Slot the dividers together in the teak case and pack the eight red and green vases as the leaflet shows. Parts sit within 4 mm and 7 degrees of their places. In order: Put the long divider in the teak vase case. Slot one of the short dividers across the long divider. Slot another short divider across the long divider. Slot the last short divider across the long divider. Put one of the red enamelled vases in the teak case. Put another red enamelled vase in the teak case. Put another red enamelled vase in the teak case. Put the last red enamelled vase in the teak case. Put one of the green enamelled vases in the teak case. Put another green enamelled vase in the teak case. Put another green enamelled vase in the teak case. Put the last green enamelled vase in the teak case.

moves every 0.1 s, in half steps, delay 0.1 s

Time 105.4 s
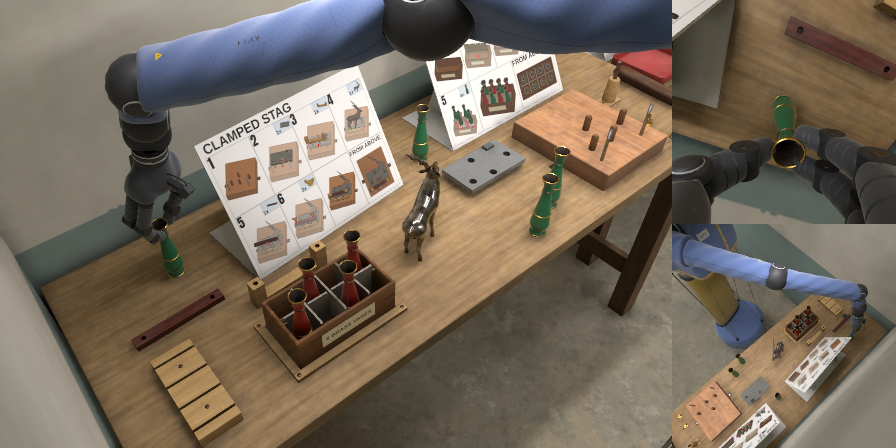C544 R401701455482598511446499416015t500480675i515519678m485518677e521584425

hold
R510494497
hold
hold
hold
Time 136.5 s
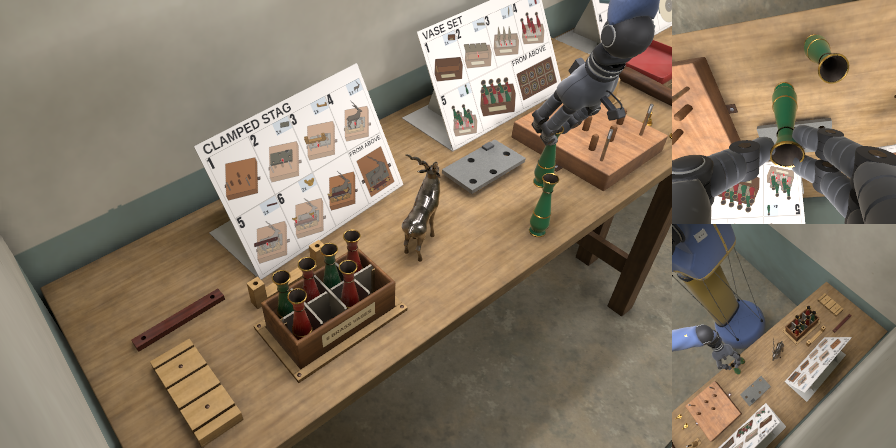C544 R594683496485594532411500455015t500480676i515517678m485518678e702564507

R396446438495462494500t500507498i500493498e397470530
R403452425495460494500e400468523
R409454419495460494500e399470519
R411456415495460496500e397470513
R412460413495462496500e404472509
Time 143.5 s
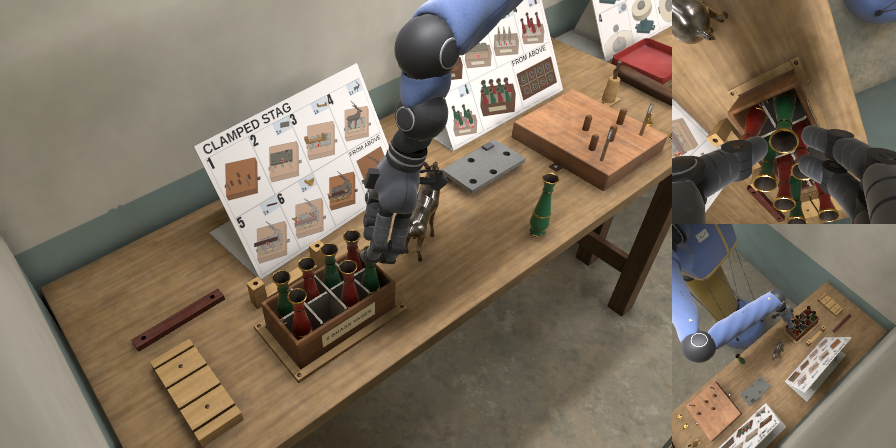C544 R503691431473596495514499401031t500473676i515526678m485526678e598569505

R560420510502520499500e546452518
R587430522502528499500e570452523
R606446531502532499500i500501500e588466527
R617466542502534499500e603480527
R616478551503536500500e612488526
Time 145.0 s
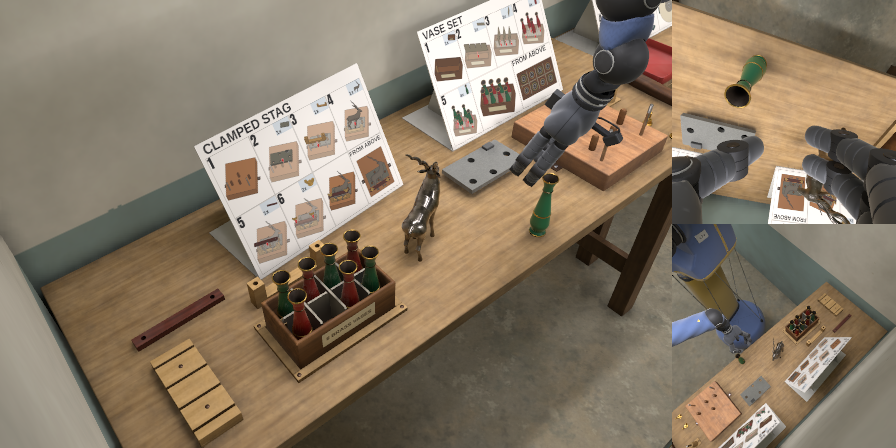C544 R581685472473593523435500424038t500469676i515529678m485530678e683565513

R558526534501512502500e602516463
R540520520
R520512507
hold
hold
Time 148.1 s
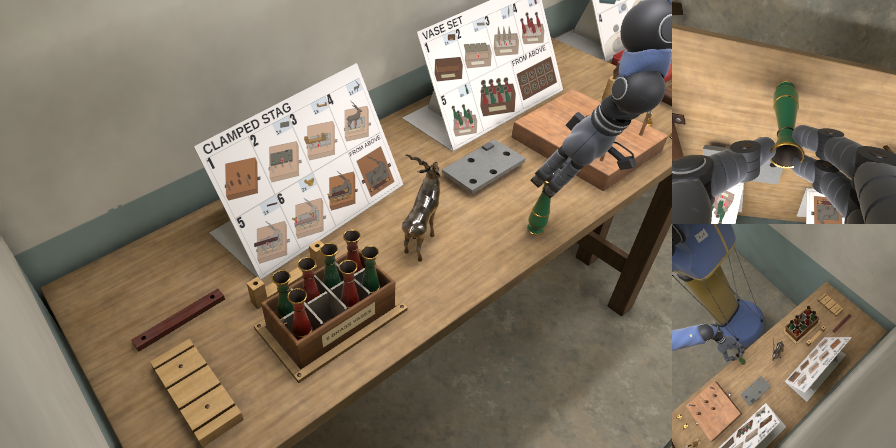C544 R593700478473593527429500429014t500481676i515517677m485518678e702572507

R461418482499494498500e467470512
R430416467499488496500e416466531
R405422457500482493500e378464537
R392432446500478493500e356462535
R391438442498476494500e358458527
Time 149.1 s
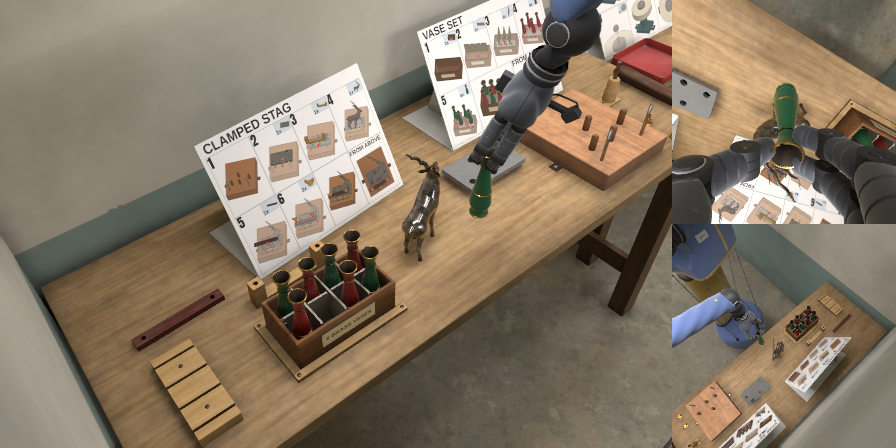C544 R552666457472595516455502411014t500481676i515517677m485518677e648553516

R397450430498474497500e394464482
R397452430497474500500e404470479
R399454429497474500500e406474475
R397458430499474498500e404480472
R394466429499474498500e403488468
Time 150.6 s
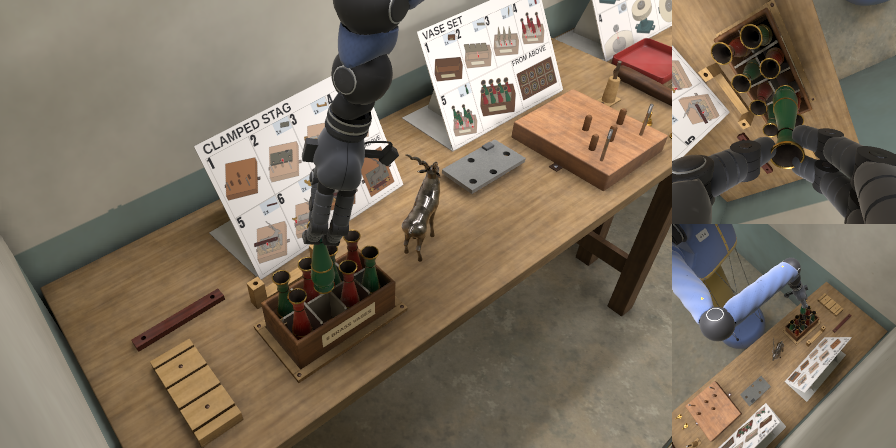C544 R481667414473596496514499401014t500481676i515517677m485518677e575553493

R503522498
R503504498501500502500
hold
hold
hold
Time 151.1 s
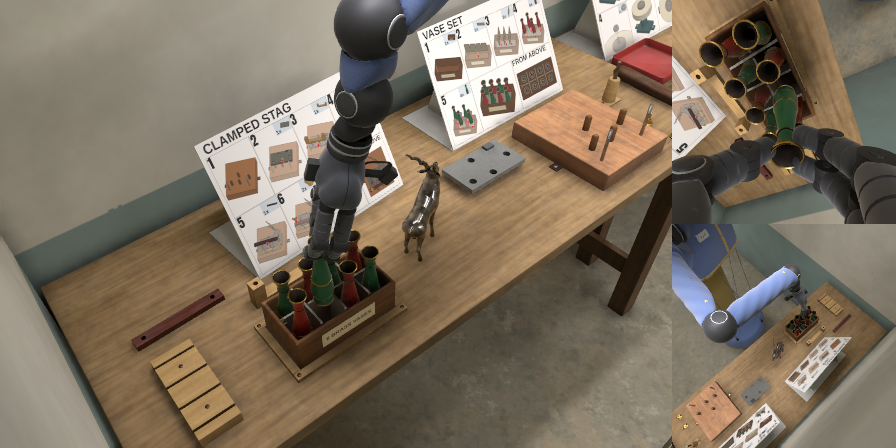C544 R481673414471596496514500401014t500481676i515517677m485518677e575557493

hold
R500498497
R502498499
hold
hold
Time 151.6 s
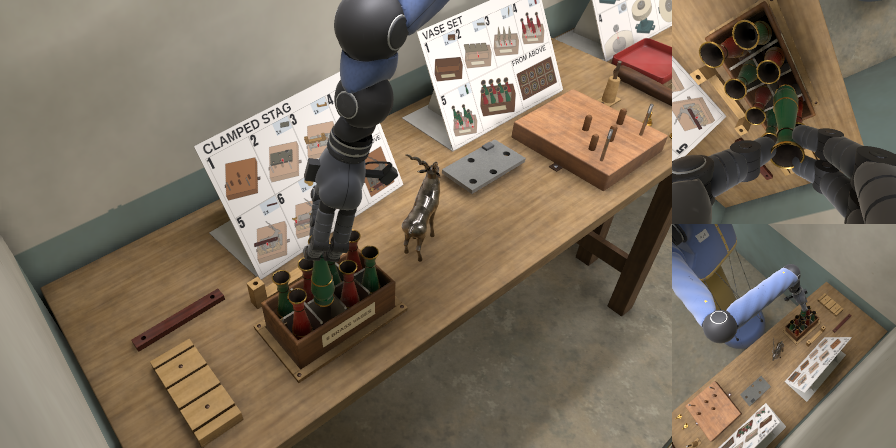C544 R481674415471596496514500401014t500481676i515517677m485518677e575557493

hold
R505510496500504503500
R509522498501508504500
R507532500500508503500
R504534499
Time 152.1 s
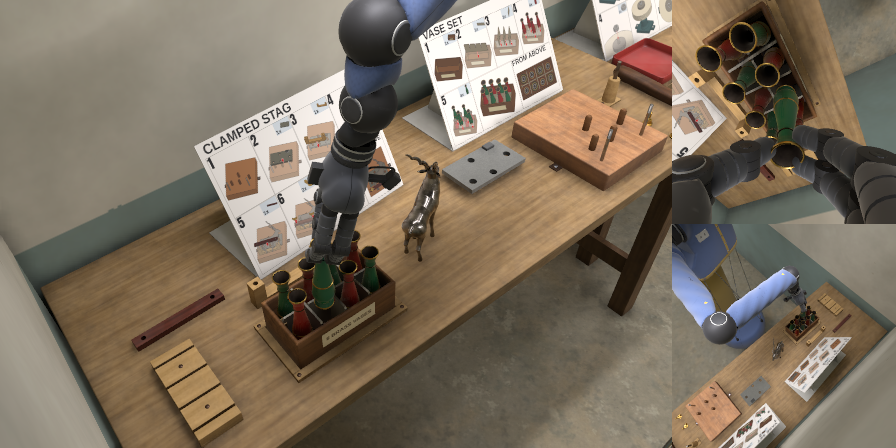C544 R482676415470595497511500401014t500481676i515517677m485518677e576559494

R503540498
R500544497501500502500
R500554497e499536498
R500558497e498538497
R502548496e500538497
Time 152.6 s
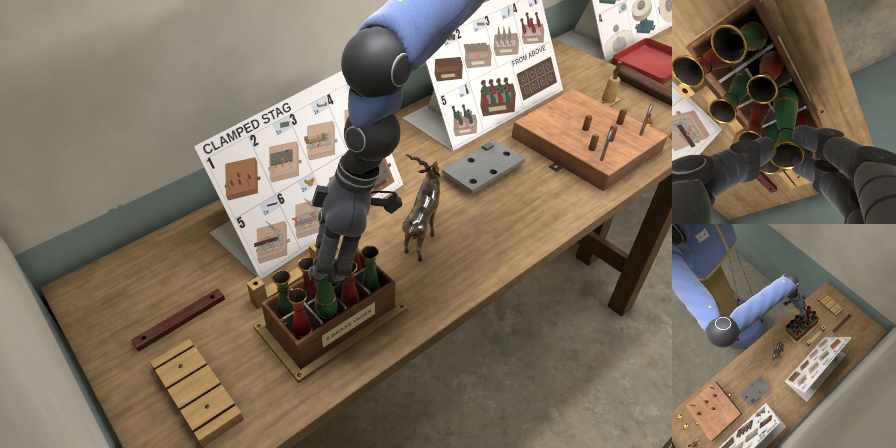C544 R482689415469595497509500400014t500481676i515517677m485518677e575568493

R503536498e502528499
R502514499e504512502
hold
hold
hold
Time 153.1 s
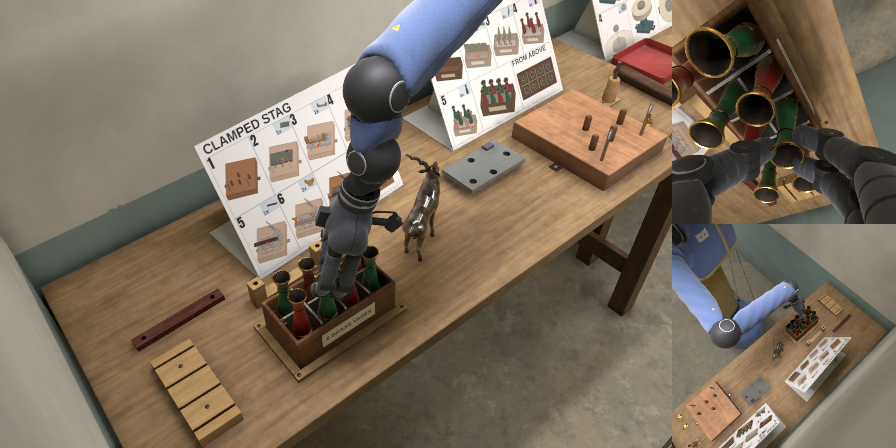C544 R482697415469595497509500400014t500481676i515517677m485518677e575573493

R499502496
R498506497
R500506497
R500504497
hold
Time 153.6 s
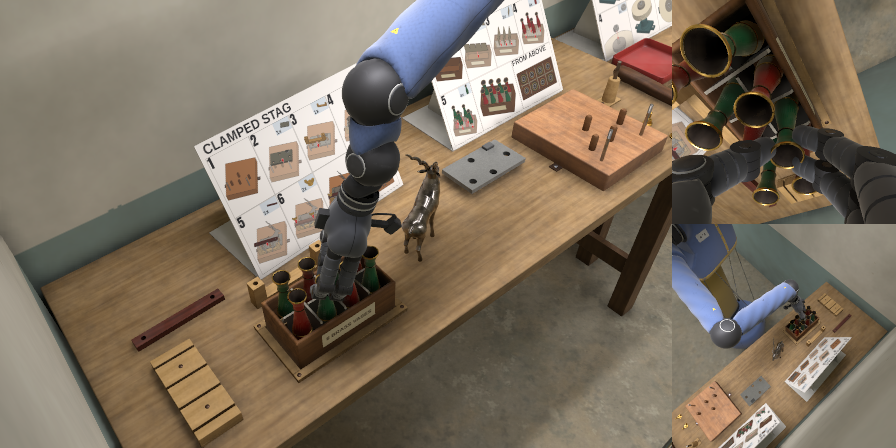C544 R482698415469595497509500400014t500481676i515517677m485518677e574574493

hold
hold
R500498497
R500500497
hold
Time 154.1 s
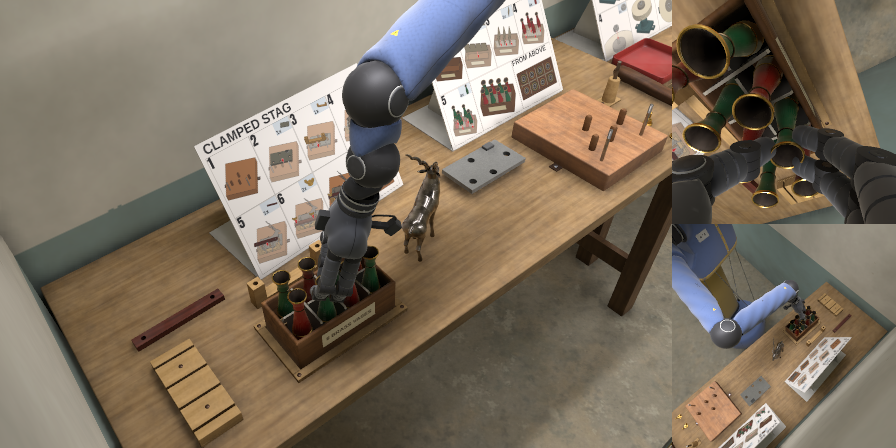C544 R482699415469595497509500400014t500481676i515517677m485518677e574574493

Rt500505498i500497499m500495498
Rt500502500i500499500m500498500
Rt500499500i500501500m500501500
Rt500498500i500502500m500502500
Rt500497500i500504500m500504500
Rt500496500i500505500m500504500
Rt500493500i500508500m500507500
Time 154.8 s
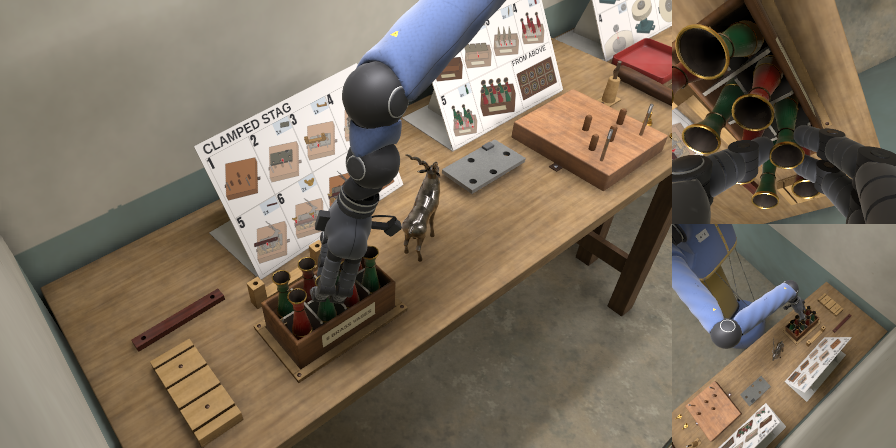C544 R482699415469595497509500400019t500478676i515519677m485520678e574574493

hold
hold
hold
Rt500499501i500501501
hold
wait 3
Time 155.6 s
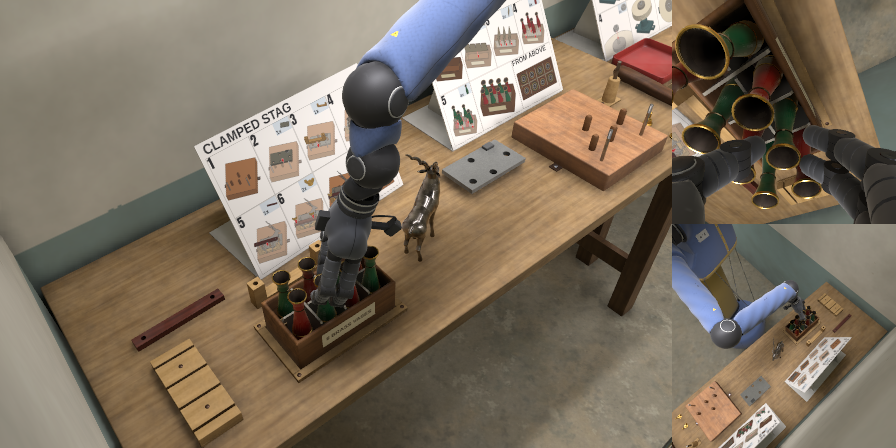C544 R482699415469595497509500400034t500471677i515528678m485527678e574574493

R505482496
R509464498
R513440498
R519426496e516452515
R534412492e522444516
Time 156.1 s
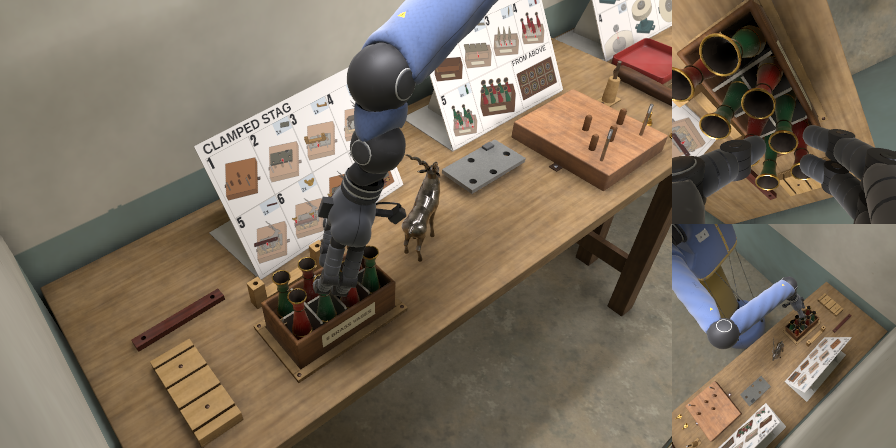C544 R484690415468595497509500400034t500471677i515528678m485527678e576571494

R548404487t500496500i500504500m500504501
R556414481t500488500i500512500m500513501e529446516
R556430481t500483500i500518500m500518500e528456514
R541450484e519468508
R526468488e516478508
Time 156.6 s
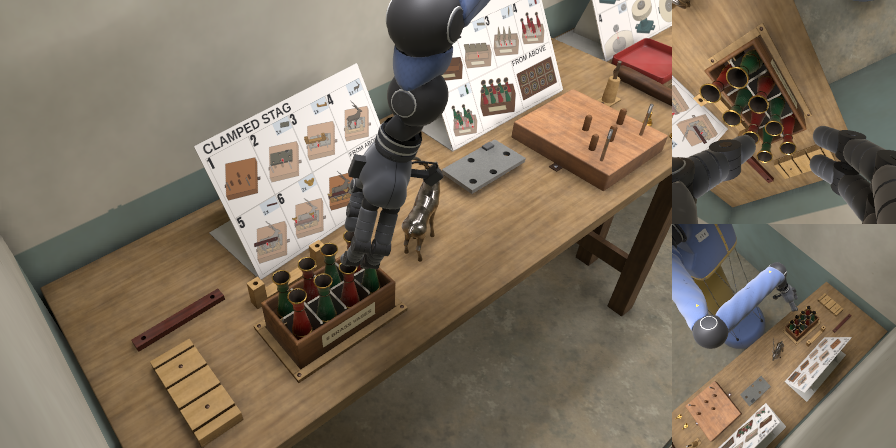C544 R497669412468595497509500400060t500458677i515540679m485540678e583556498

R511486492
R504494495
R500496497
hold
hold
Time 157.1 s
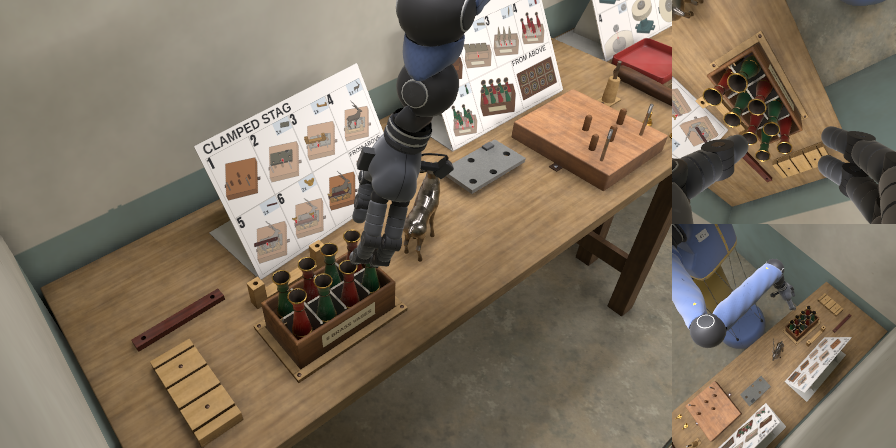C544 R499667411469595497509500400069t500454677i515546678m485545678e584552498

hold
hold
hold
hold
hold
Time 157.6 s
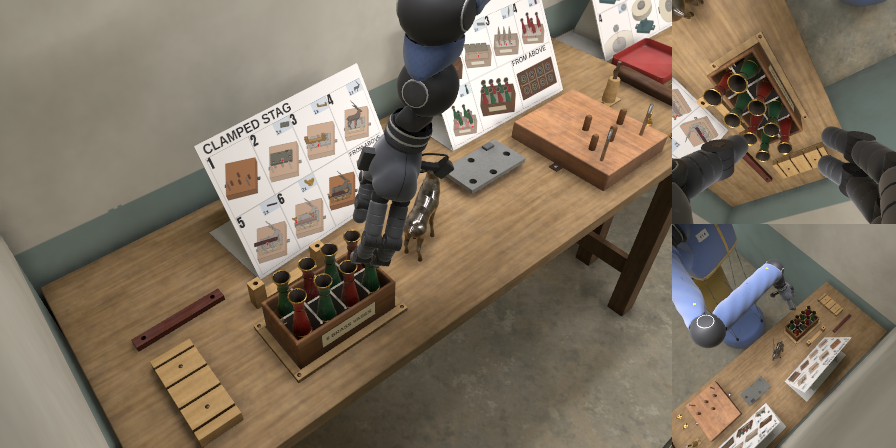C544 R499667411469595497509500400069t500454677i515546678m485545678e584552498

done
